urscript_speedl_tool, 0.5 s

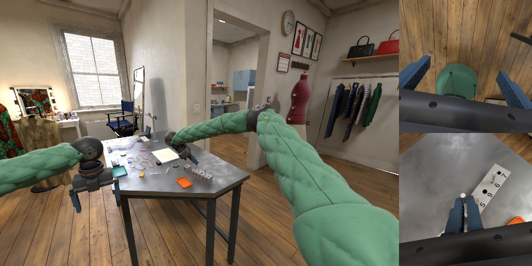R -20 437 824, 66 75 8, 12 0 -99, 7. L -366 401 444, 0 100 0, 87 0 49, 110. Camera 533, 0 29 96, 100 0 0

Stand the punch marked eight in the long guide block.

speedl(in_tool([-0.025, 0.000, -0.007, 0.00, 0.41, 0.01]), a=5) # right
rq_move(255) # right
speedl(in_tool([0.001, 0.000, 0.001, 0.00, 0.00, 0.00]), a=5) # left
rq_move(0) # left
